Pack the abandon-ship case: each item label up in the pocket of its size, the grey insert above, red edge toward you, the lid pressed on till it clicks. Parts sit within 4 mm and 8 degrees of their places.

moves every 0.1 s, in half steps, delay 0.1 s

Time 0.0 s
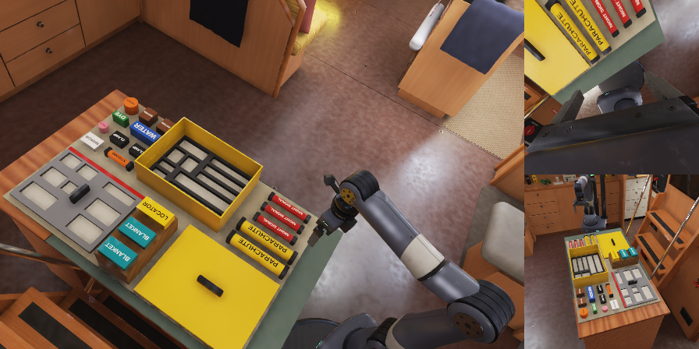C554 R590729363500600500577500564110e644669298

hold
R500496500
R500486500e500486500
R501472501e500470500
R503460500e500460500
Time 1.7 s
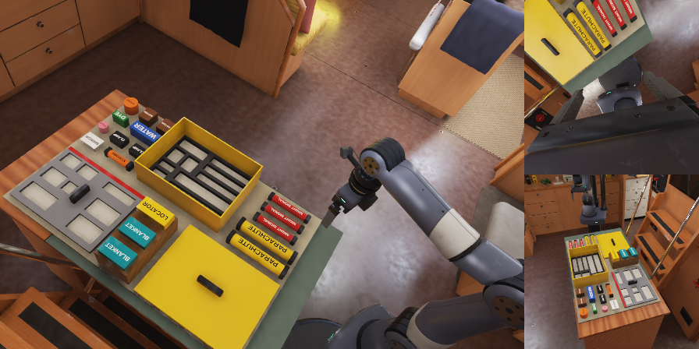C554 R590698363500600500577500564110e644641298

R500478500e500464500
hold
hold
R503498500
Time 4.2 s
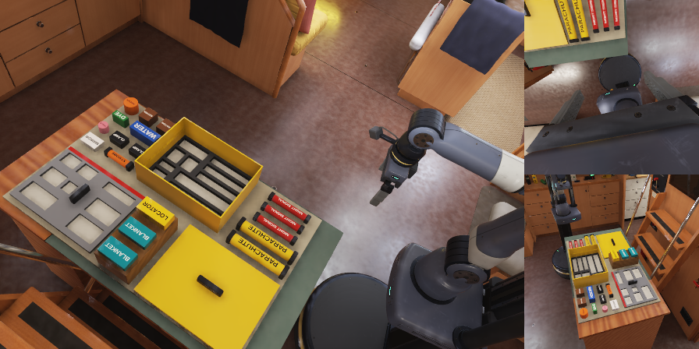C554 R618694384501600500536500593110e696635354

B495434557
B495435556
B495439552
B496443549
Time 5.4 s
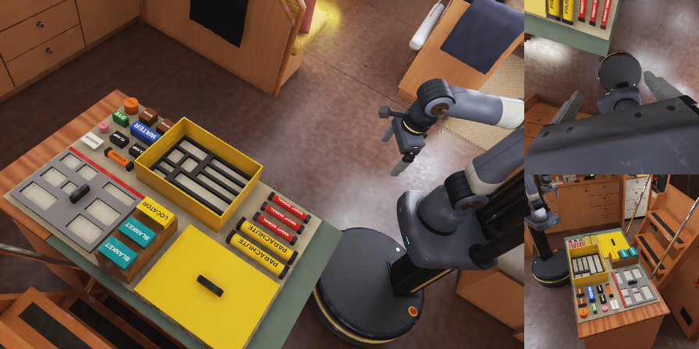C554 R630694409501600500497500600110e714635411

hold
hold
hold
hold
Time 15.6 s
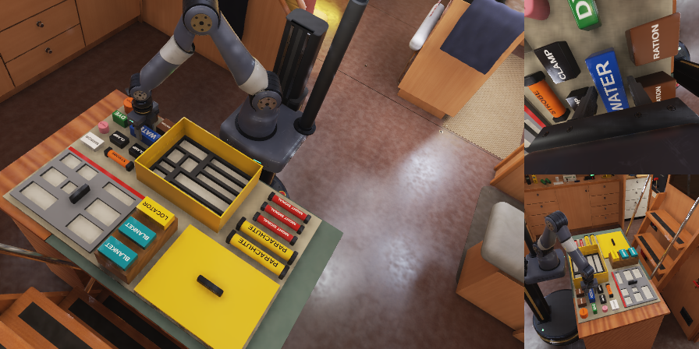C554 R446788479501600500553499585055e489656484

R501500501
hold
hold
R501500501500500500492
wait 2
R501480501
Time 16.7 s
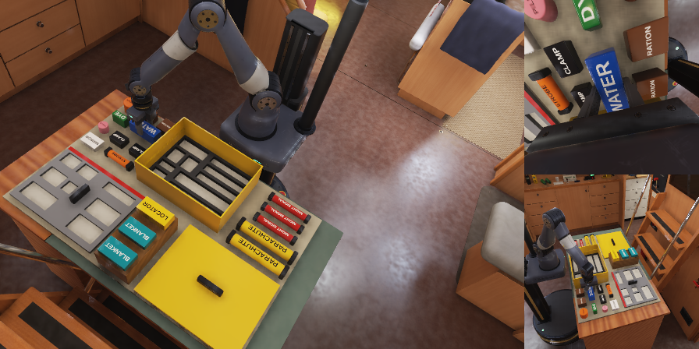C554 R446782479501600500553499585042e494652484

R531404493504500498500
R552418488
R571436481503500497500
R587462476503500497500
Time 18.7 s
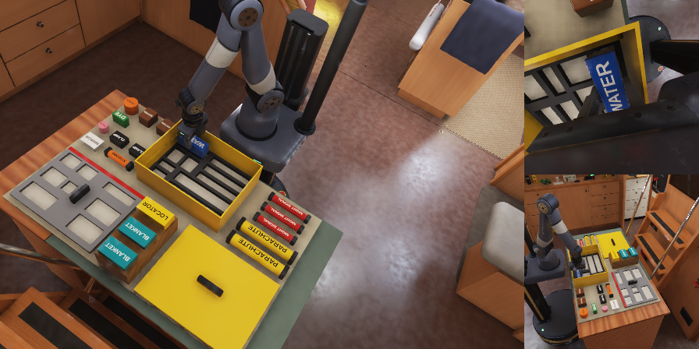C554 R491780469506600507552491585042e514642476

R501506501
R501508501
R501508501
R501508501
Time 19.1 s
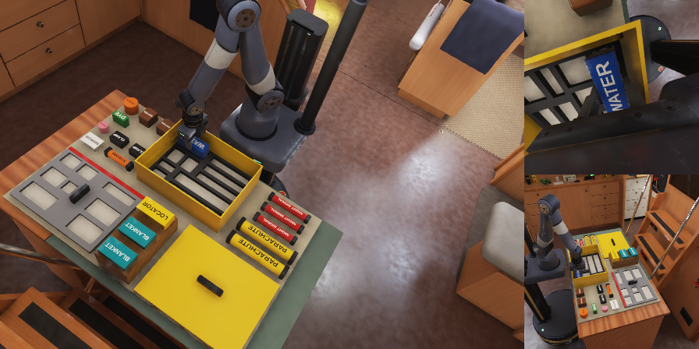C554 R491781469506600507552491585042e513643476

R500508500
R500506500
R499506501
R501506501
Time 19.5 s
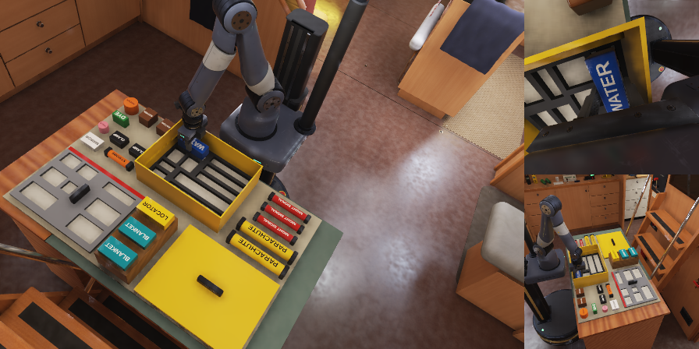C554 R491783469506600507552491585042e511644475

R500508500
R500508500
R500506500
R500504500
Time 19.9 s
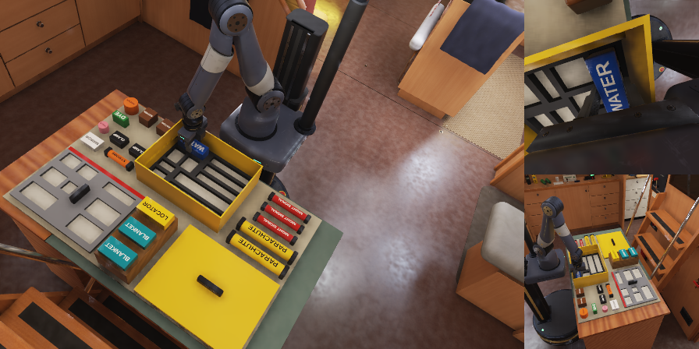C554 R491785469506600507552491585042e508645474

hold
hold
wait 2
R500500500500500500510
R500500500500500500504
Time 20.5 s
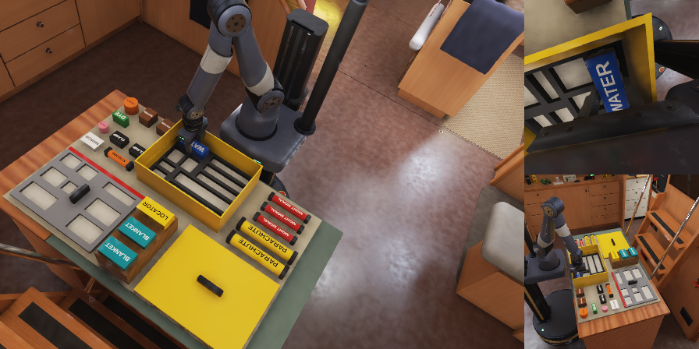C554 R491786469506600507552491585042e507646473

hold
hold
hold
hold
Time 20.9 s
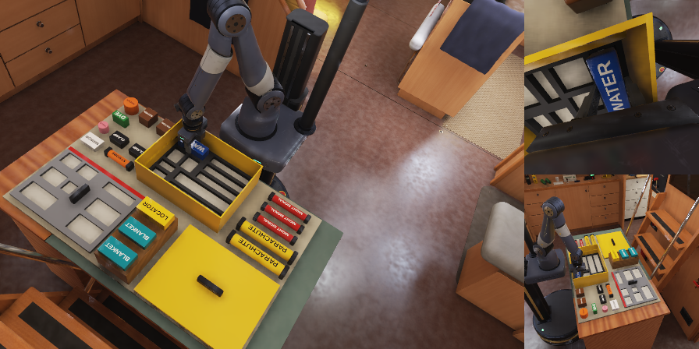C554 R491786469506600507552491585046e507646473

hold
R500480500
R499458499
R496434496
R494414495
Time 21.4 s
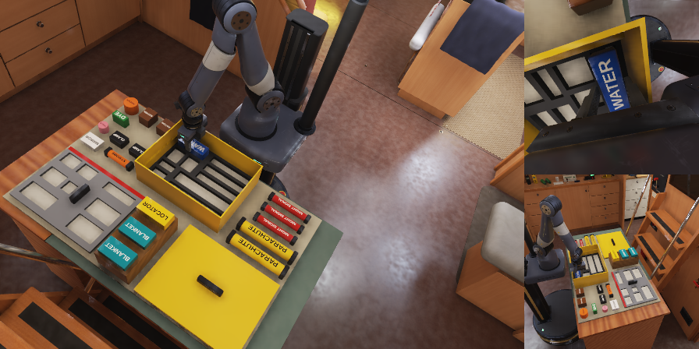C554 R491782469506600507552491585046e512643475

R494406495
R490408499499500501500
R479426511
R466448526497500500525
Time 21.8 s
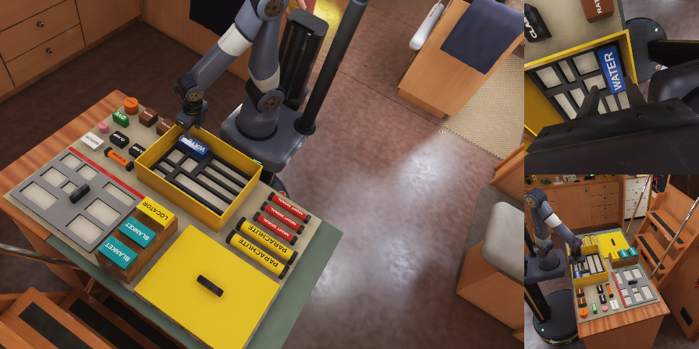C554 R489762468505600507552492585046e533636484

R447474544497500500500
R433496556499500501500
R429516560499500501500
R432532560497500503500
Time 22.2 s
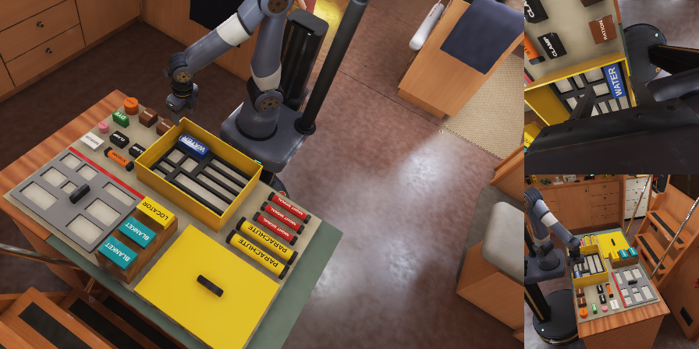C554 R478755476504600504552494585067e533636487

R440554554497500503500
R453572543497500503500
R467582527499500504500
R482580514499502504500
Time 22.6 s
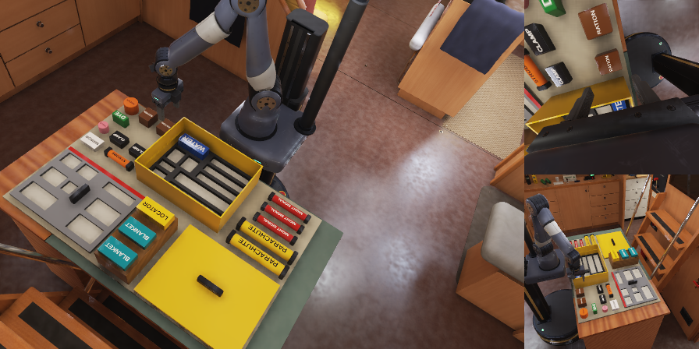C554 R467764487503600502552497585071e515640489

R492562506
R497538503499500501500
R501518501
hold
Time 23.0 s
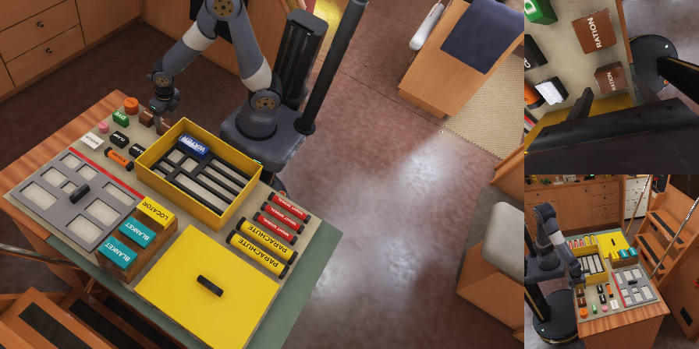C554 R463779490501600500553499585071e502646490

hold
hold
R501512499
R500526497
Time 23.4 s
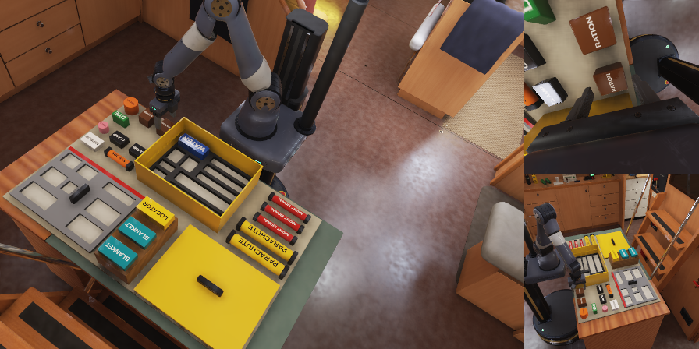C554 R463780490501600500553499585071e502647490

R500534497
R500532500
R501524501
R501516501500498500480
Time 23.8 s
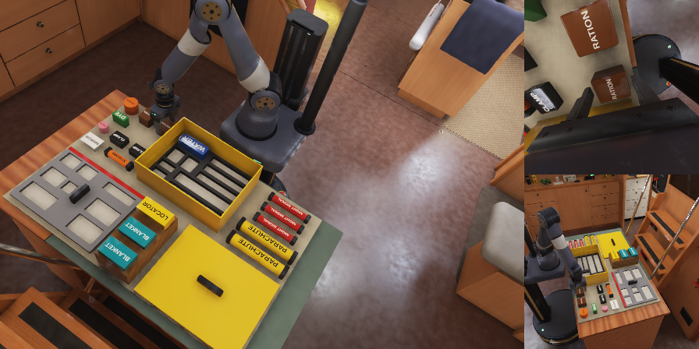C554 R463788489501600500553499585071e496650490

R500508500
R500504500
hold
hold
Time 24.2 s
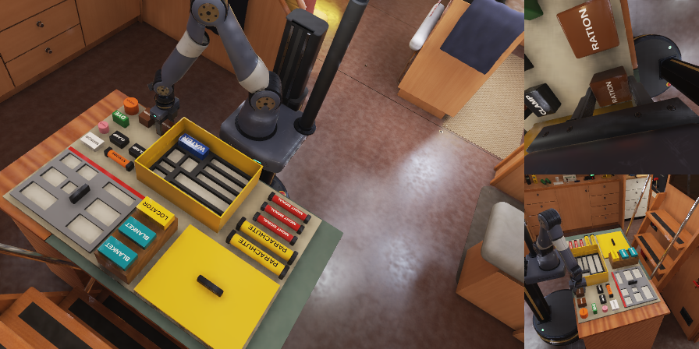C554 R463789490501600500552499585058e494652490

R500480500500500500492
R500454500
R504424498
R507404495
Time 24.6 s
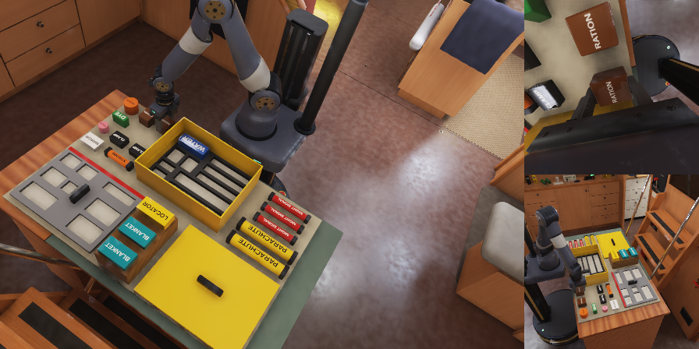C554 R463782489501600500552499585058e498649490

R511398485
R517402475
R528420460
R537444447
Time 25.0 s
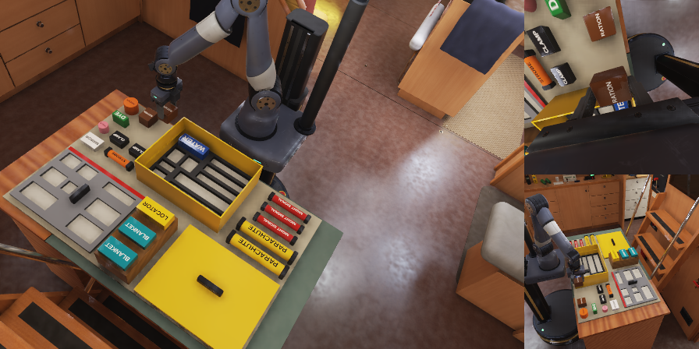C554 R466761485501600501552499585058e519639489

R549472431
R557496419
R560516414
R557530417
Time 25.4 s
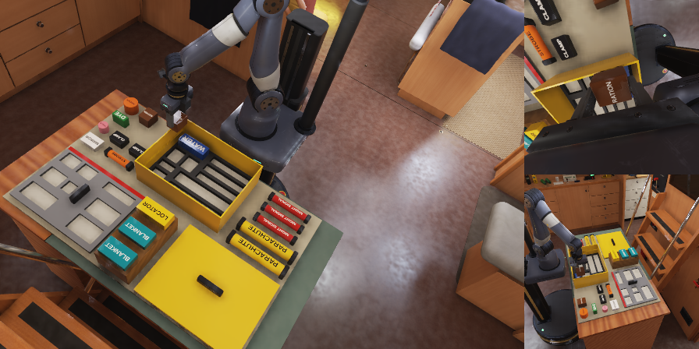C554 R476756472501600501552499585058e531636487

R552550425
R544568437
R532582456
R520584475
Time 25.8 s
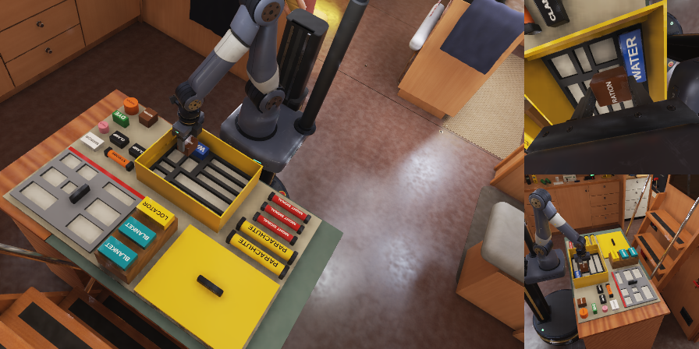C554 R487768455501600501552498585058e527638479

R511568488
R503544497
R500520500
hold
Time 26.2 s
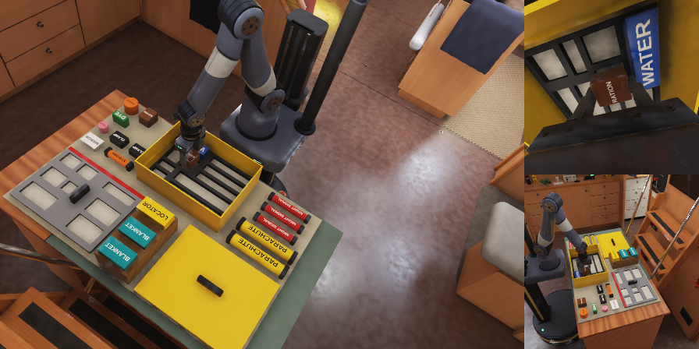C554 R489781452501600501552499585058e515643469

hold
hold
R500502503
R500506503
R501510501
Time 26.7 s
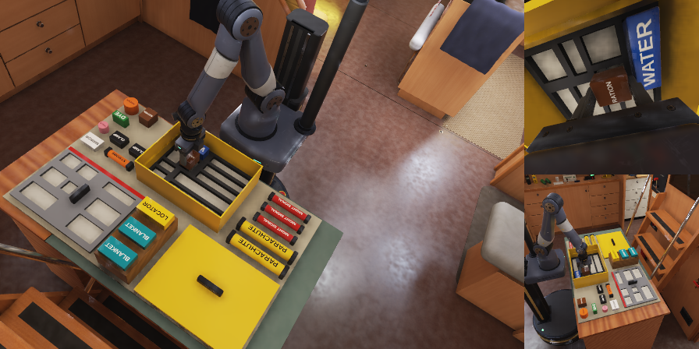C554 R489781452501600501552499585058e514644469

R501510501
R501508501
R500506500
R500508500
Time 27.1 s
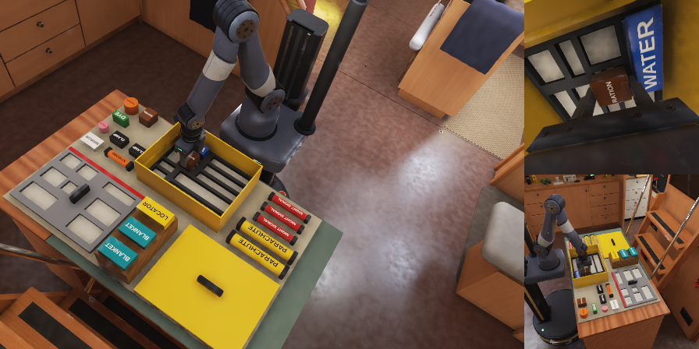C554 R489784452501600501552499585058e512645467

R500508500
R499508501
R499508501
R501508501
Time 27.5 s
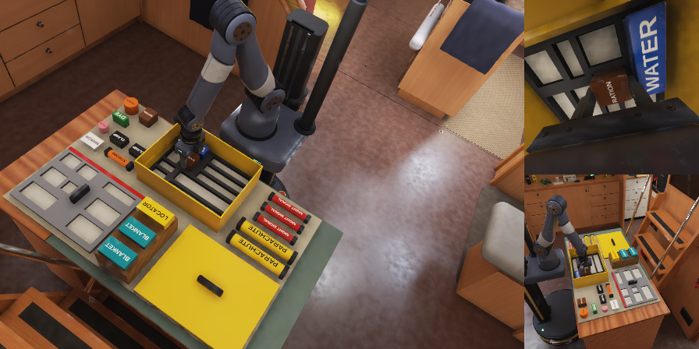C554 R489786452501600501552499585058e510647466

R501508501
hold
hold
R500500500
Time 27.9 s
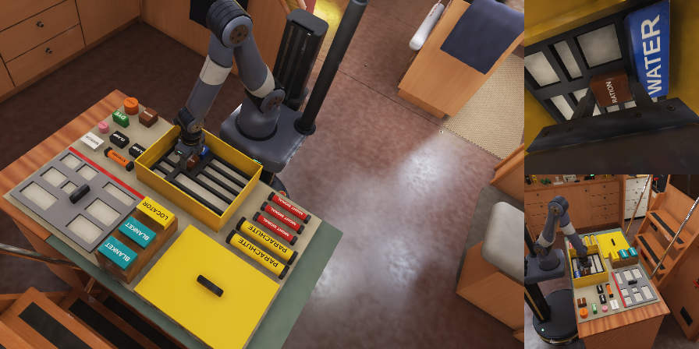C554 R489788452501600501552499585058e508648465

hold
hold
R501500501500500500510
R501500501500500500504
hold
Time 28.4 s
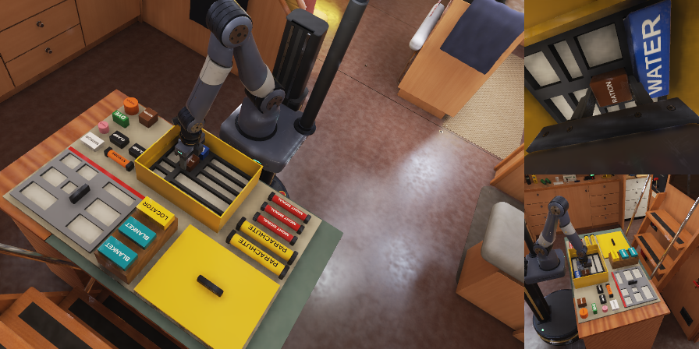C554 R489788452501600501552499585062e508648465

hold
hold
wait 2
R499478501
R499454501
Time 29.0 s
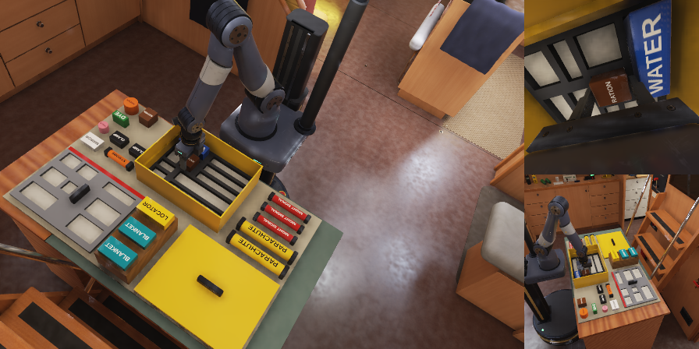C554 R489788452501600501552499585062e508648465

R497428506
R489412512
R474414528
R458432546500500500509
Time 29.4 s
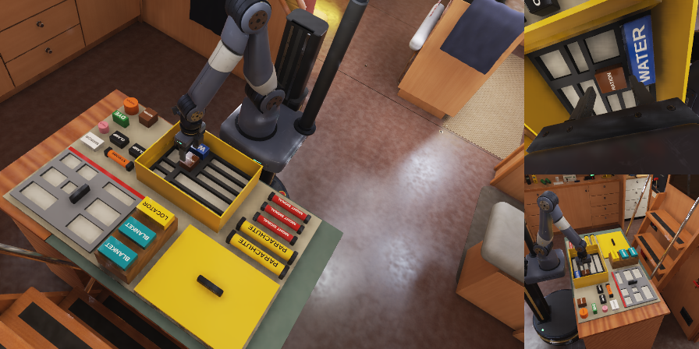C554 R488773454501600500552499585062e521640475

R442456564
R433478574
R427500577
R429514576
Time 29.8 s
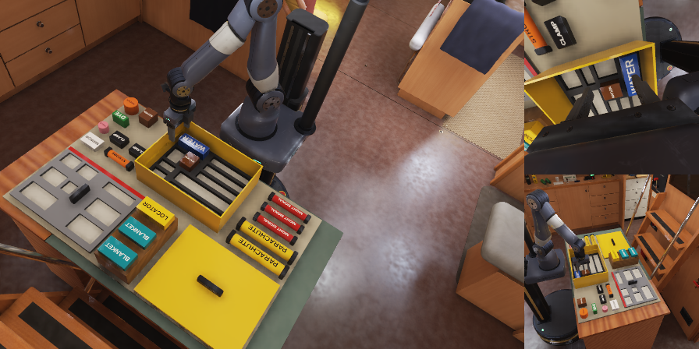C554 R479763464501600500552500585071e526638483

R430524577
R430530577
R431538575501502501500
R433544574
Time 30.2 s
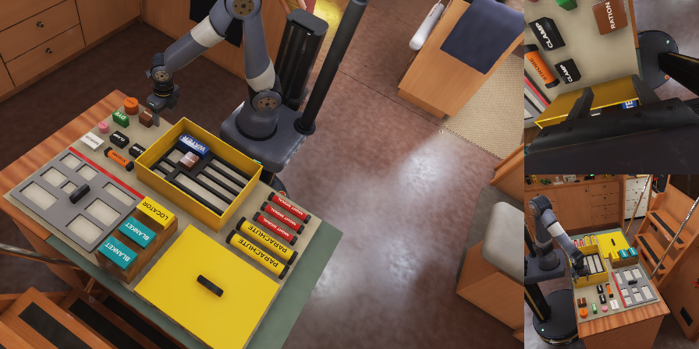C554 R462767483501600500552500585071e513642488

R438546568
R446546559
R461540543
R478530524
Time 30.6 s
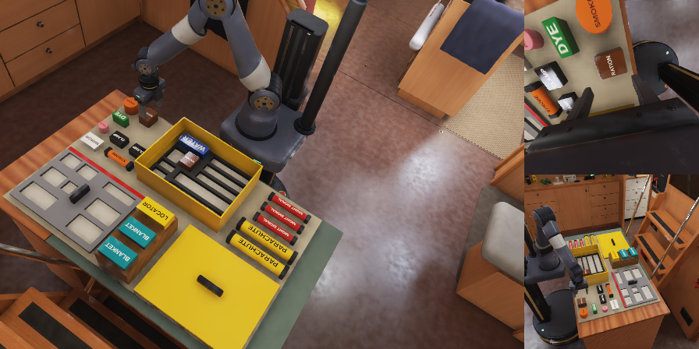C554 R448776497501600500553500585071e497649494

R492516509
hold
hold
R500498500
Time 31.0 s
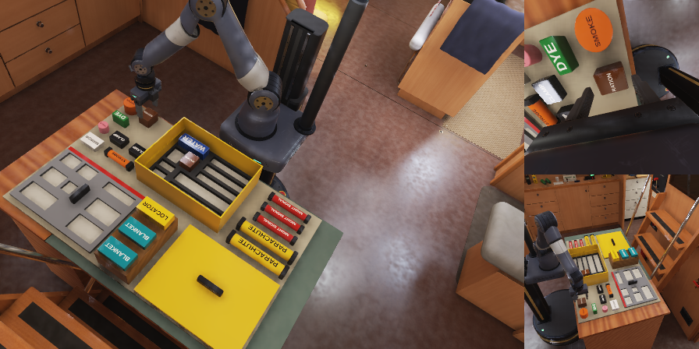C554 R445780501501600500553500585071e493653496

R500500500
R500512500
R501526499
R501532499
R503532500
